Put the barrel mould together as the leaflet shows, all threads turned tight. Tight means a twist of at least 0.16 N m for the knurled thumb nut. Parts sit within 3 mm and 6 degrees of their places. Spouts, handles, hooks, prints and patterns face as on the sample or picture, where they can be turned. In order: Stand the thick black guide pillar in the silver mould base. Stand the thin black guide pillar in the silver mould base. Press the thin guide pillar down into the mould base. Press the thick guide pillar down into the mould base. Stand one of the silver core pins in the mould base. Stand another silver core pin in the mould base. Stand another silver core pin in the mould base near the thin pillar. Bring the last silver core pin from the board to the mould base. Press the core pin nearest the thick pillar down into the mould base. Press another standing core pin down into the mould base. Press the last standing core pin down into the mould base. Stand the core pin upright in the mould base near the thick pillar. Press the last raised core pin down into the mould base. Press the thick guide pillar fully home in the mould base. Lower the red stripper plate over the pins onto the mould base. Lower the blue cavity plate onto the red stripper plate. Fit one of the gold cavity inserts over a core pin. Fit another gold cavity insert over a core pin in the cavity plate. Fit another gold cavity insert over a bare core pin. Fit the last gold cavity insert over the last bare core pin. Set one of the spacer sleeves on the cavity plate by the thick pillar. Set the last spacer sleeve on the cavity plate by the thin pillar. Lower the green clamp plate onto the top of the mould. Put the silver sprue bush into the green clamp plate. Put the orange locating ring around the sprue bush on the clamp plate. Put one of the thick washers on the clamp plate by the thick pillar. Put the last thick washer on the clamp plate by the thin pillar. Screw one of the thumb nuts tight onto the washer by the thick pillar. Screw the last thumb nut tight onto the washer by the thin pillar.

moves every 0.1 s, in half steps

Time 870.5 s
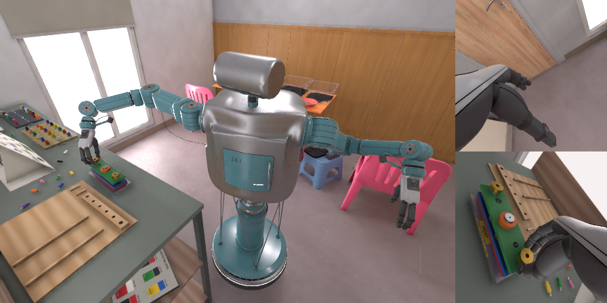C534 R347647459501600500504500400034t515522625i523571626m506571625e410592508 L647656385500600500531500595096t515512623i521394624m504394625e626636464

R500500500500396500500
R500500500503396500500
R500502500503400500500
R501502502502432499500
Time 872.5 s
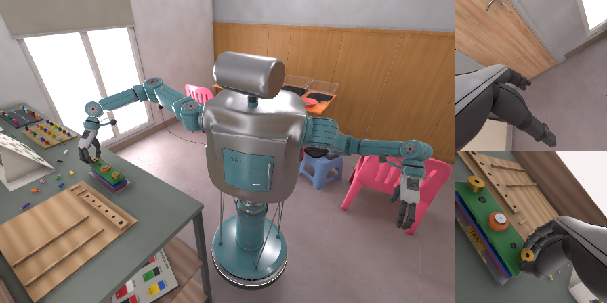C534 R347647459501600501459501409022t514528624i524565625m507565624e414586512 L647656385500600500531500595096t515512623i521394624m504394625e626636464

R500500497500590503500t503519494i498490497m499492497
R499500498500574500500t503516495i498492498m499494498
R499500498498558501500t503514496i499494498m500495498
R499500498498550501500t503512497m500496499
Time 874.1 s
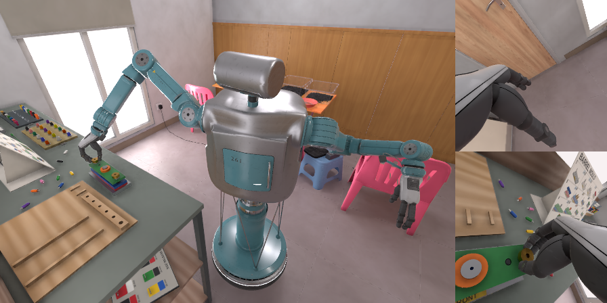C534 R347647458501600501400501496022t514528624i523565625m506565625e415554496 L647656385500600500531500595096t515512623i521394624m504394625e626636464

R497502497501560502500
R499502498500560500500
R499502498500560500500t505520494i498491497
R499502498500560500500
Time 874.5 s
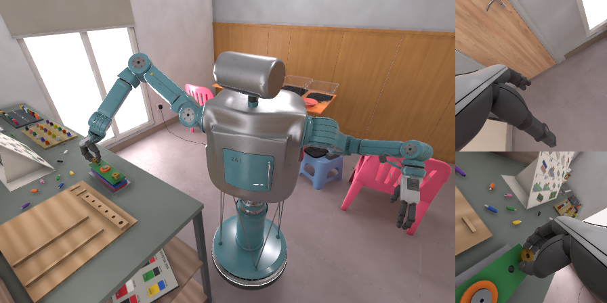C534 R347647458501600501407500538022t513528624i524564625m506565625e411557494 L647656385500600500531500595096t515512623i521394624m504394625e626636464

R499502498500560500500
R496502498500560500500t505519494i499491497m500493497
R499502498500544500500
R499502498500522500500
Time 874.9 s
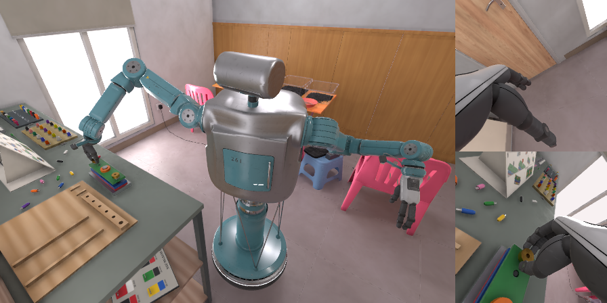C534 R347647458500600500426500568022t514528624i524564625m506565625e406560489 L647656385500600500531500595096t515512623i521394624m504394625e626636464

Rt506521494m499491497
hold
hold
Rt502510498i499495499m500496499
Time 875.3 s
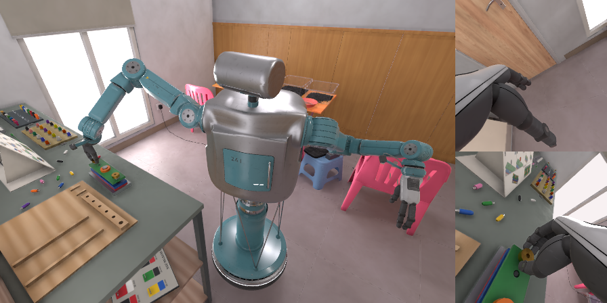C534 R347647458500600500427500568021t514528624i524564625m505564625e406561488 L647656385500600500531500595096t515512623i521394624m504394625e626636464

Rt499500500i501500500m501500500
Rt499499500i500501500m501501500
Rt500499500i500502500m501502500
Rt501498500i500503500m500503500
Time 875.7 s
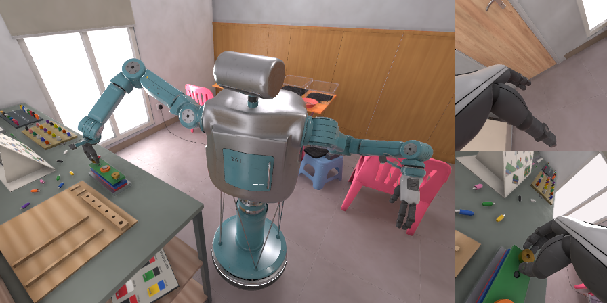C534 R347647458500600500427500568025t512526625i524565625m506566625e405561488 L647656385500600500531500595096t515512623i521394624m504394625e626636464

Rt501497500i500504500m500504500
Rt502496500i500504500m500505500
Rt501497500m500503500
Rm500501500
Rt501500500i500501500
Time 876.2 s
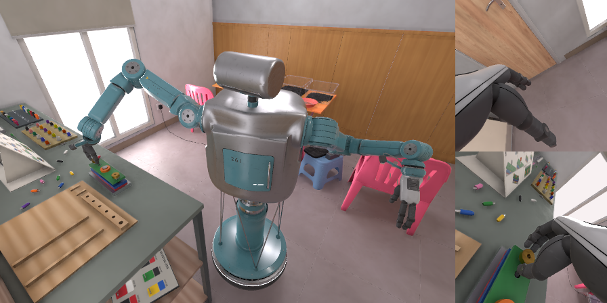C534 R346647458500600500427500568034t514522625i524570625m506571625e405561488 L647656385500600500531500595096t515512623i521394624m504394625e626636464

R500500500500498500500
R500500500500496500500
R501498502500490500500
R501498502500480500500
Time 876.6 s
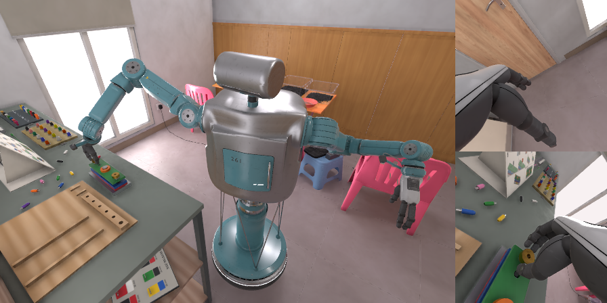C534 R346647458500600500426500567034t515522625i524571625m506571625e406560489 L647656385500600500531500595096t515512623i521394624m504394625e626636464

R500498500500456500500
R500500500500424500500
R500500500500404500500
R501500502499398498500
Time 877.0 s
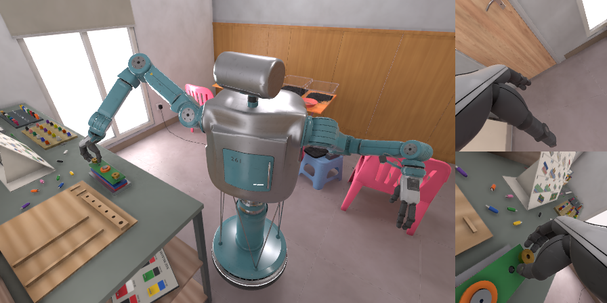C534 R346647458500600501402500522034t515522625i524571625m506571625e412556495 L647656385500600500531500595096t515512623i521394624m504394625e626636464

R501500502499416498500
R500498500500442500500
R500500500500460500500
R500500500499466498500e499484480
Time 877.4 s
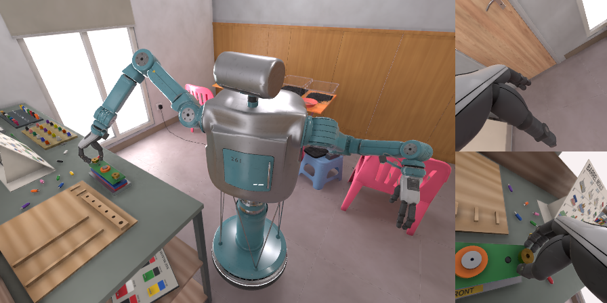C534 R347647458501600501403501474034t515522625i524571625m506571625e416552496 L647656385500600500531500595096t515512623i521394624m504394625e626636464

R498500501500468500500
R496498501498468501500
R498500501500462500500e514568579
R503502500500452500500e515588584
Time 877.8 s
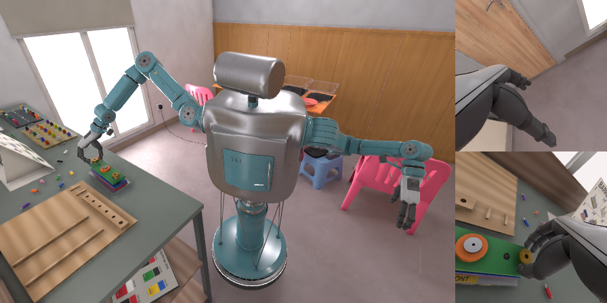C534 R346647459500600500412501452034t515522625i524571625m506571625e417558503 L647656385500600500531500595096t515512623i521394624m504394625e626636464

R502502499500444500500
R500500497500442500500
R502500499502430499500
R500500500502412499500
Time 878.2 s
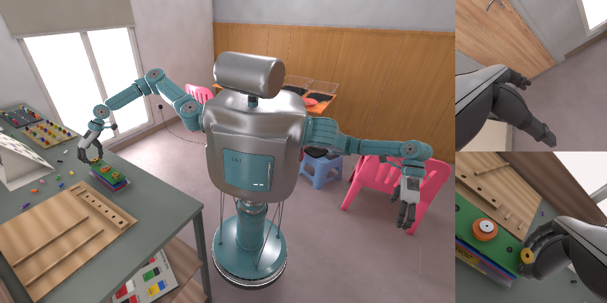C534 R347647459501600501441501419034t515522625i524571625m506571625e418579514 L647656385500600500531500595096t515512623i521394624m504394625e626636464

R499500498500402500500
R500500500500398500500
R503500500500396500500
R503500500500396500500
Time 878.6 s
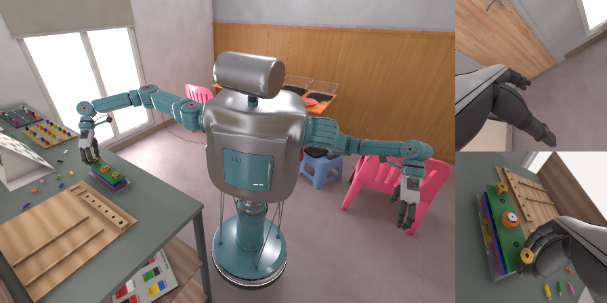C534 R347647459500600500511500401034t515522625i524571625m506571625e407592505 L647656385500600500531500595096t515512623i521394624m504394625e626636464

R500500500500396500500
R498500501502398499500
R500502500502428499500
R503502500504468499500
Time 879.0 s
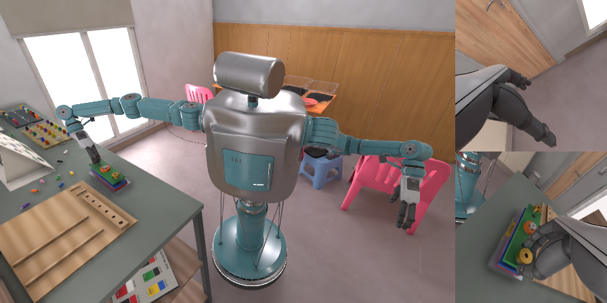C534 R347647458501600499570499429034t515522625i524571625m506571625e395595484 L647656385500600500531500595096t515512623i521394624m504394625e626636464

R501502504503492500500
hold
R500502500
hold
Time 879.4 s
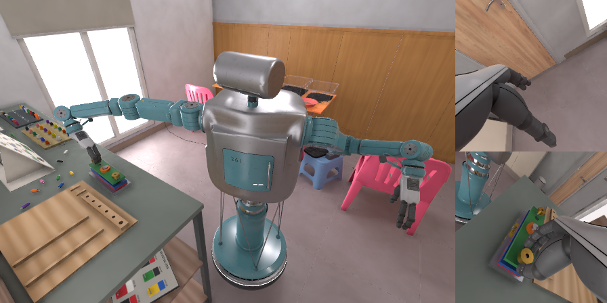C534 R347647458501600500573499432034t515522625i524571625m506571625e394595483 L647656385500600500531500595096t515512623i521394624m504394625e626636464

hold
R498500501503504500500t501502500i500499500
R498500501503508500500t501506500i500495500m500496500
R500500500500518500500
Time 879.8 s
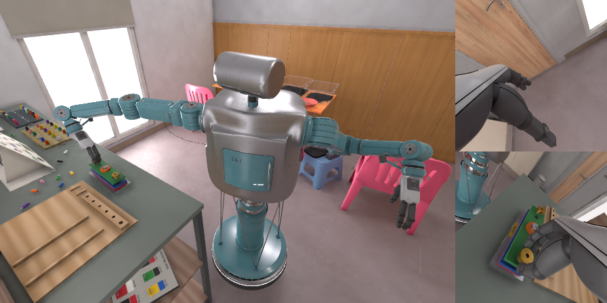C534 R347647459501600501571500430031t515524625i524570625m506570625e394595484 L647656385500600500531500595096t515512623i521394624m504394625e626636464

R500500500500532500500t500505500i499495500m500496500
R500500500500558500500t500504499i499499500m500499500
R500500500500582500500t501515496i499494498m500495498
R500500500498594501500t503525491i498489496m500491496e561478595
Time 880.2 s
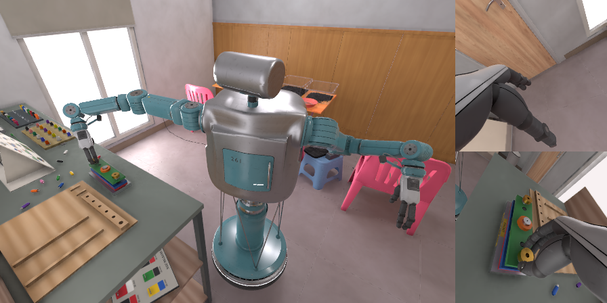C534 R347647459501600501546501411025t515527625i524567626m506567625e401593497 L647656385500600500531500595096t515512623i521394624m504394625e626636464

R502500499498598501500t503525491i498487496m500490496
R500498497498598501500i498487496m500490496
R500498497498598501500t502524491i498486496
R500498497500594500500t502524492
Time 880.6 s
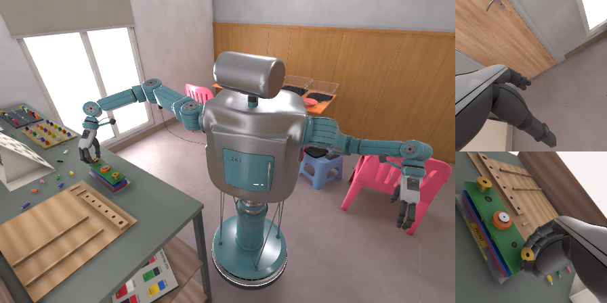C534 R347647459501600501476501403022t515529624i524566625m507565624e414585512 L647656385500600500531500595096t515512623i521394624m504394625e626636464

R500498497500590500500t502521493i498488497m499491497
R499498496498574501500t502519494i498489497m499492498
R499498496498558501500t502517495i499491498m499494498
R497498497498550501500t502515496i499493498m500495498e495416447
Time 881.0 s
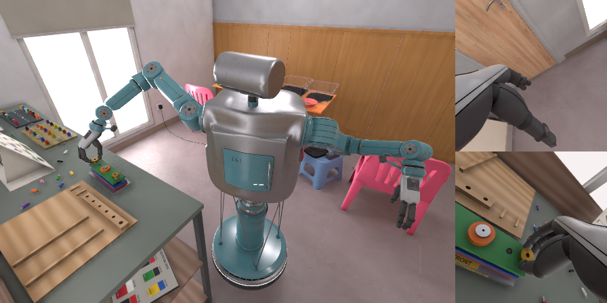C534 R347647459501600501423501436022t515529624i524566625m506565625e418566509 L647656385500600500531500595096t515512623i521394624m504394625e626636464

R499498498498548501500t501513497i499494499m500496499e491420432
R499498498498534501500t501511497m501497499e490440441
R497500497500516500500t501510497i499495498m500498499
Rt502509498i499496499
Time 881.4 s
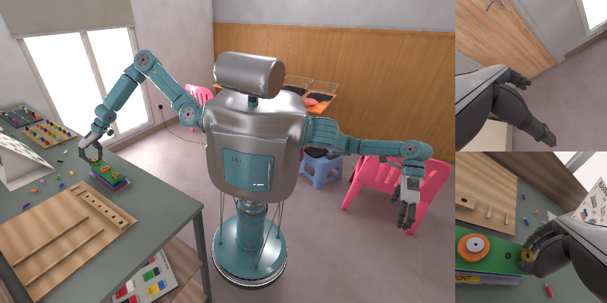C534 R347647458501600501410501456023t514527624i524565625m506566625e416554498 L647656385500600500531500595096t515512623i521394624m504394625e626636464

R499500498t502509498m500499499
Rt502512497i499495499m500497499
Rt503517495i499493498m500495498
R497498500500508500500t503521494i499491498m500493498e498490486
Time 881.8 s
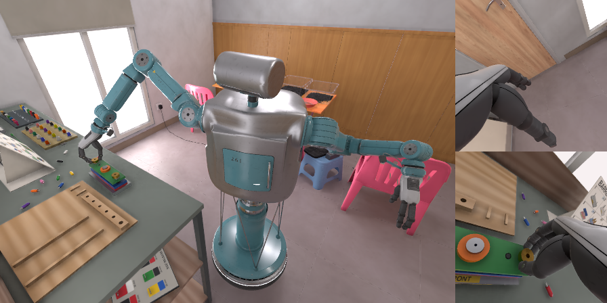C534 R347647458501600501410501457023t514528624i524565625m506565624e416553497 L647656385500600500531500595096t515512623i521394624m504394625e626636464

R499500498500522500500i499491497e496478467
R499500498500538500500t503521493i499490497m500492497e497492487
R499500498500550500500m500492497
R496500498498558501500
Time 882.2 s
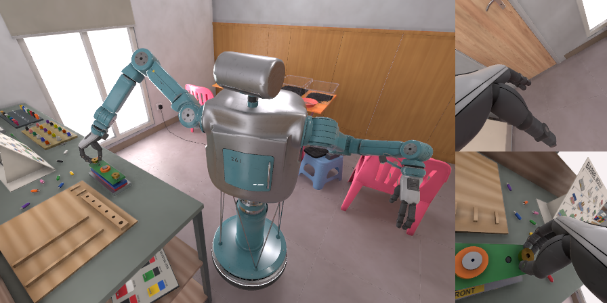C534 R347647458501600501401501485022t514529624i524565625m506565625e416552495 L647656385500600500531500595096t515512623i521394624m504394625e626636464

R496500498498560501500t504520494
R496500498501560502500
R496500498501560502500
R497500500500560500500
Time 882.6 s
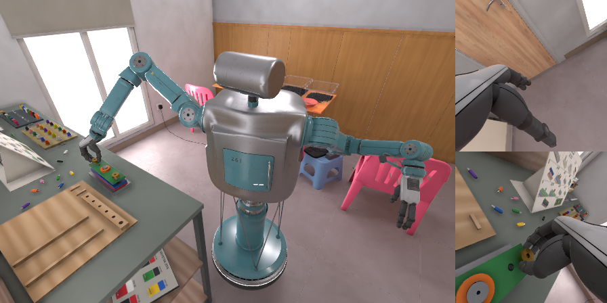C534 R347647458500600501404500527022t514528624i524565625m506565624e412556494 L647656385500600500531500595096t515512623i521394624m504394625e626636464

R497500500500560500500
R496500498500560500500
R496500498500560500500
R497500500500546500500t505521493
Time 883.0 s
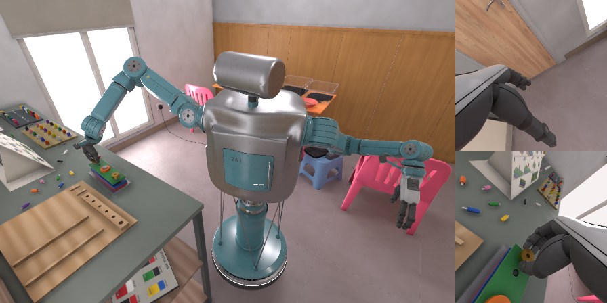C534 R347647458501600500423500564022t514528624i524565625m506565624e407559489 L647656385500600500531500595096t515512623i521394624m504394625e626636464

R497500500500522500500
hold
R497500500500502500500
hold
Rt505520494
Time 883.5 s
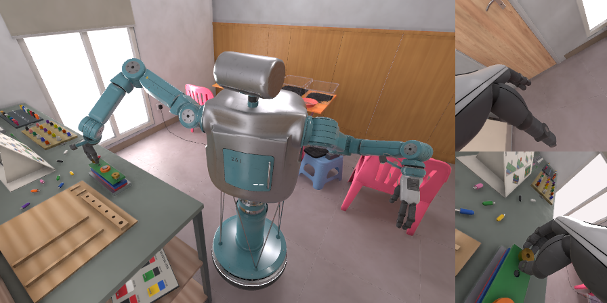C534 R347647458500600500427500568022t514528624i524565625m506565624e406561488 L647656385500600500531500595096t515512623i521394624m504394625e626636464

Rt502510498i499496499m500496499
Rt500499500i500501500m500500501
Rm500501500
Rt500499500i500502500m500502500
Rt501499500i500502500m500503499
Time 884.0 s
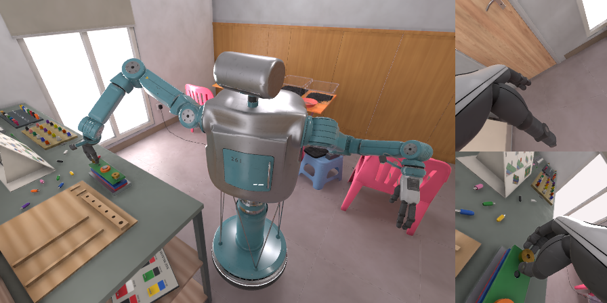C534 R346647458500600500427500568026t513526624i524566625m506567625e405561488 L647656385500600500531500595096t515512623i521394624m504394625e626636464

Rt501497500i500504500m500504500
hold
Rm500501500
hold
Rt501499500i500501500m500501500
hold
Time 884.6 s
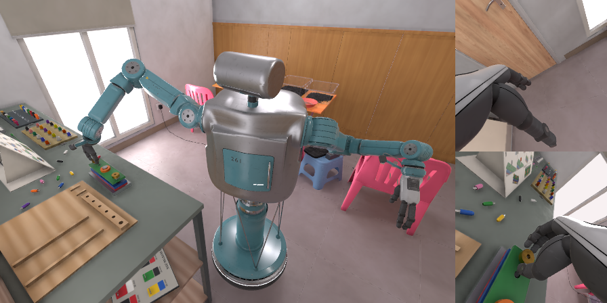C534 R346647458500600500427500568032t514523624i524570625m506570625e405561488 L647656385500600500531500595096t515512623i521394624m504394625e626636464

R500500500500496500500
R500500500500490500500
R501500502500480500500
R500498500500456500500
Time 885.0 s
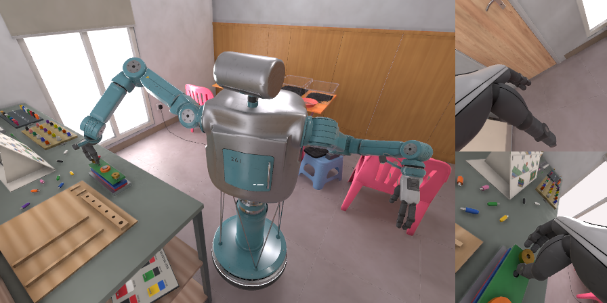C534 R346647458500600500422500562033t515522624i524571625m506571625e406560489 L647656385500600500531500595096t515512623i521394624m504394625e626636464

R500498500499424498500
R501500502499404498500
R501500502499398498500
R500500500500416500500
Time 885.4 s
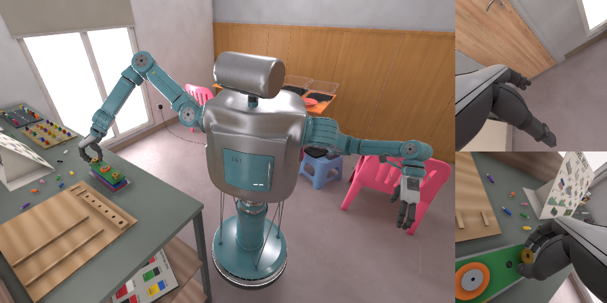C534 R347647459501600501400501496033t515522624i524571625m506571625e414555496 L647656385500600500531500595096t515512623i521394624m504394625e626636464

R500498500498444501500e512480495
R500500500500462500500
R502500499499468498500e498480476
R500500500500470500500e501492489
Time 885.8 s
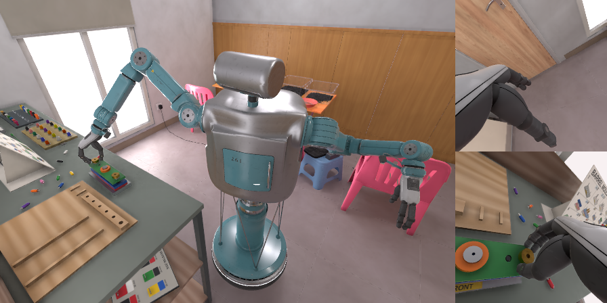C534 R347647458501600501406501467033t515522624i524571625m506571625e416551494 L647656385500600500531500595096t515512623i521394624m504394625e626636464

R497498503498470501500
R498500501500468500500e511550564
R500500500500458500500e512576581
R502500499500450500500e511592576
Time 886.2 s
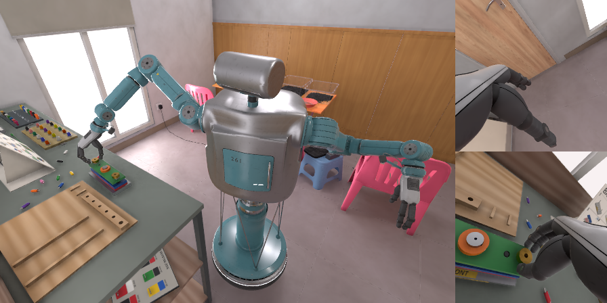C534 R346647459500600500418500443033t515522624i524571625m506571625e418560504 L647656385500600500531500595096t515512623i521394624m504394625e626636464

R502502499500444500500
R502502499502436499500
R500500497500418500500
R500500500500402500500
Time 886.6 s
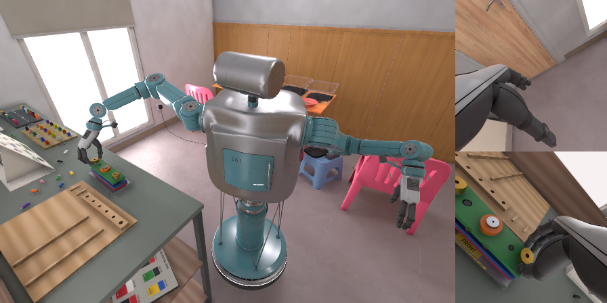C534 R347647459501600500457501410033t515522624i524571625m506571625e417582514 L647656385500600500531500595096t515512623i521394624m504394625e626636464

R500500500500396500500
R500498500500396500500
R500498500500396500500
R500500500502396499500
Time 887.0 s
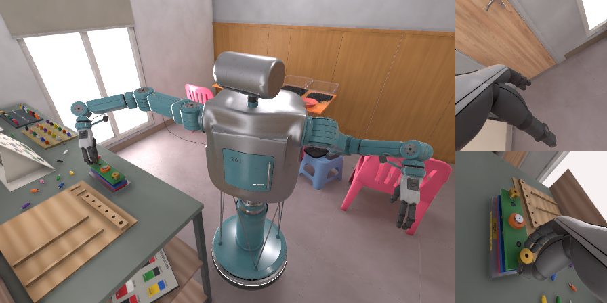C534 R347647459500600500522500402033t515522624i524571625m506571625e404593502 L647656385500600500531500595096t515512623i521394624m504394625e626636464

R500502500502398499500
R501502502502414499500
R501502502503450500500
hold
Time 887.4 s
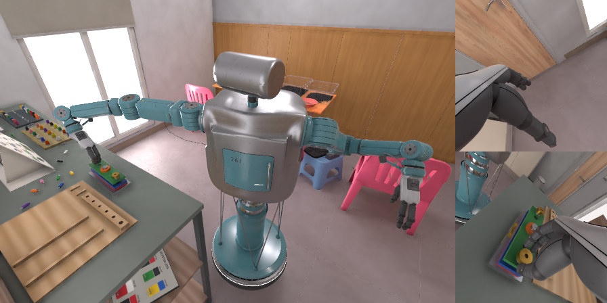C534 R347647458501600499572499431033t515522624i524571625m506571625e394595483 L647656385500600500531500595096t515512623i521394624m504394625e626636464

hold
hold
hold
R500500500500504500500t500502500i500499500
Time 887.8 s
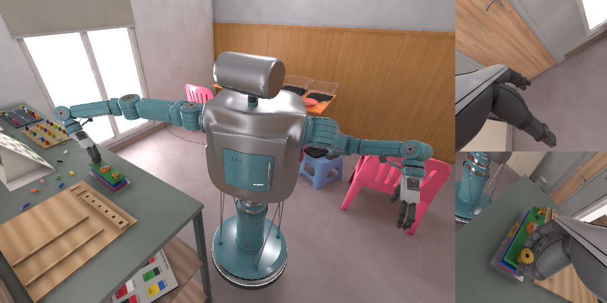C534 R347647459501600500573500432033t515522624i524571625m506571625e394595483 L647656385500600500531500595096t515512623i521394624m504394625e626636464

R500500500500508500500t500505500i500496500m501496500
R500500500500518500500
R500500500500532500500t500505500i500496500
R500500500500558500500t501500500i499500500m500501500
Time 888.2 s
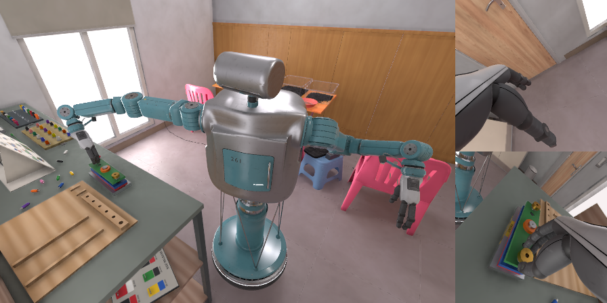C534 R347647458501600501563500422026t514526624i524567625m507567625e396594487 L647656385500600500531500595096t515512623i521394624m504394625e626636464

R500500500500582500500t501509498i499497499m499497499
R500500500500596500500t502520494i498492498m499492497
R500500500500598500500t503530489i498486496m499487495
R502498499498598501500t504533486i498484494m500486494
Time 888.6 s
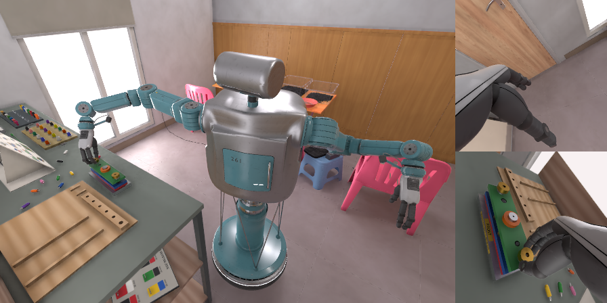C534 R347647459501600501494501400022t514529624i523566625m506565624e408591506 L647656385500600500531500595096t515512623i521394624m504394625e626636464

R500498497500598503500i498483494
R500498497498594501500t505531487i498485495m500488495
R500498497498590501500t506527490i498487496m499490496e532406504
R500498497500576500500t507524492i498489497m499491497
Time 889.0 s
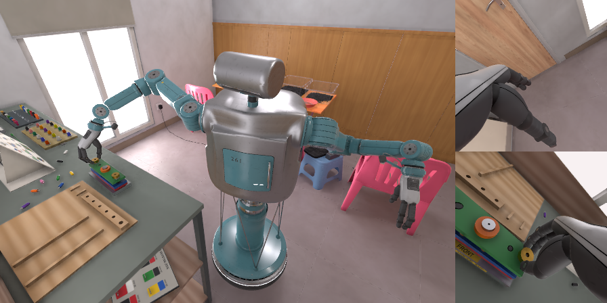C534 R347647459501600501433501426021t512529624i524565625m506565624e418577513 L647656385500600500531500595096t515512623i521394624m504394625e626636464

R499498496500558500500t507520494i498491498m499493498
R497498497498550501500t507517495i498493498m500494498e495416450
R497498497498548501500t507515495i499494498m500495498e490420435
R497498497498534501500t507513497i499495499m500496499
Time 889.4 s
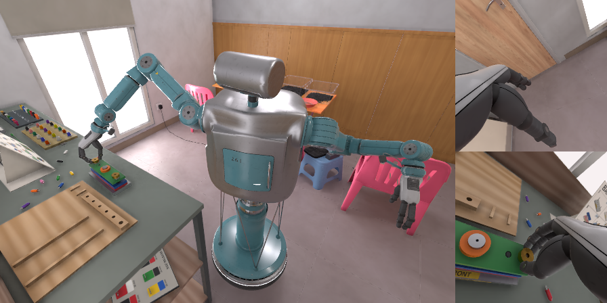C534 R347647459501600501412501453022t512528624i524565625m506566624e417558503 L647656385500600500531500595096t515512623i521394624m504394625e626636464

R497498497t507512497m500497499
Rt508515496i499494499m500495498
R497498500500502500500t509517495i499494498m500494497
Rt509519495i499491498m500491498
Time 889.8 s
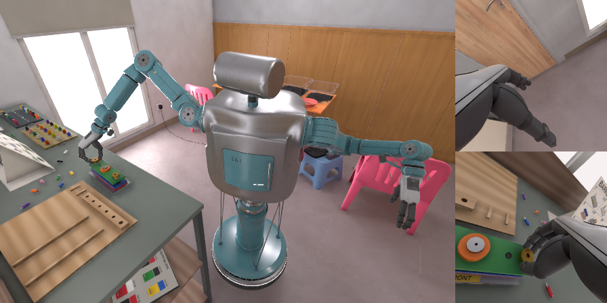C534 R347647458501600501410501456022t512528624i524565625m506566624e417554499 L647656385500600500531500595096t515512623i521394624m504394625e626636464

Rm500491498
Rt509521494
R497498500500510500500i498491497m499491496e498492488
R499500498500524500500e495482475
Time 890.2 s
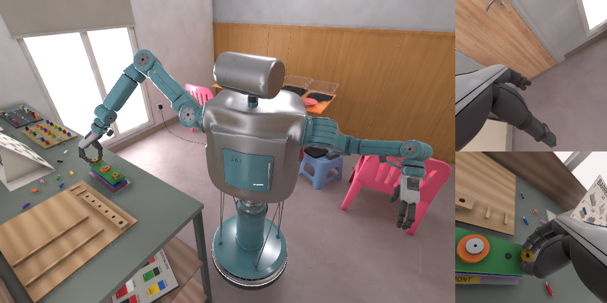C534 R347647458501600501408501460022t512528624i525564625m506565625e417554498 L647656385500600500531500595096t515512623i521394624m504394625e626636464

R499500498500538500500
R499500498500550500500t510521493
R496500498500558500500
R496498498498562501500
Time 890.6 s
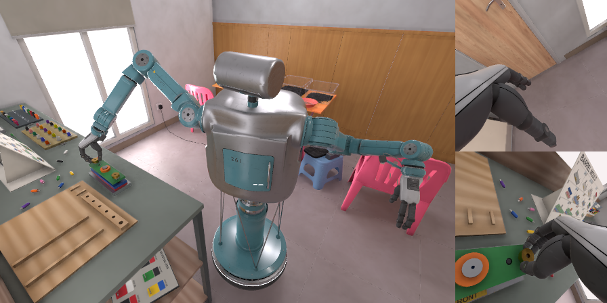C534 R347647458501600501400501494021t511529624i524564625m506566624e415554497 L647656385500600500531500595096t515512623i521394624m504394625e626636464

R496500498501562502500
R496500501501562502500t513521494m500490497
R496500501500562500500
R496500501500564500500
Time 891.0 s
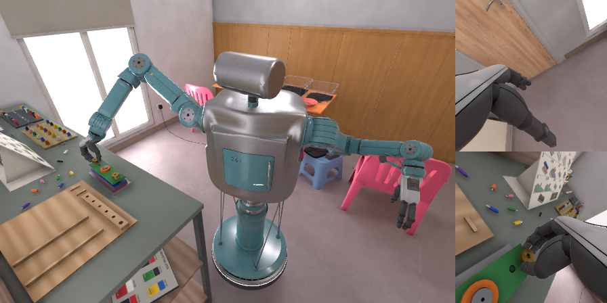C534 R347647458501600500407501536021t509529624i525563625m507566625e411557494 L647656385500600500531500595096t515512623i521394624m504394625e626636464

R496500501501564502500t516521493
R496500501501562502500
R498500501500548500500
R500500503502526499500m499488495
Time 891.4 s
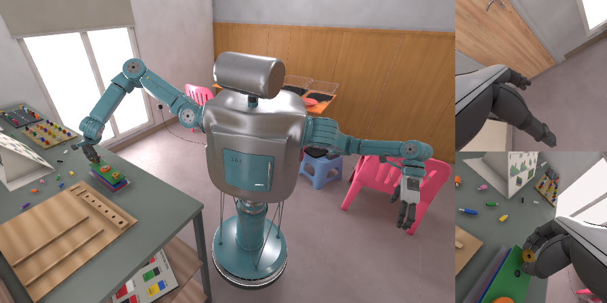C534 R347647458500600500424500565021t508529623i525563624m507567625e406561489 L647656385500600500531500595096t515512623i521394624m504394625e626636464

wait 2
Rt513515497i498495499m499491497
Rt504504499i499498499m499497499
Rt500499500i500501500m500501500
R500500503t501499500i500502500m500502500
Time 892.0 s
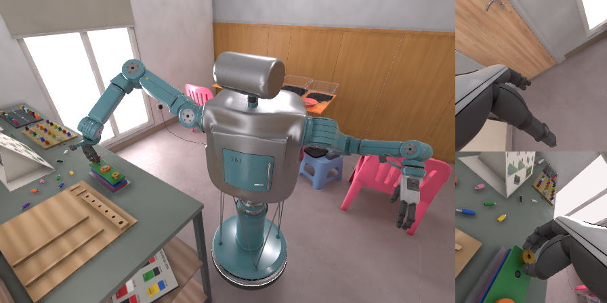C534 R346647458500600501426500567022t506528623i525562624m507568625e405561489 L647656385500600500531500595096t515512623i521394624m504394625e626636464

Rt502498500i500503500m500502500
Rt502498500i500504500m500502500
Rt504495500i500506500m500504500
Rt507495501i499505501m500502500
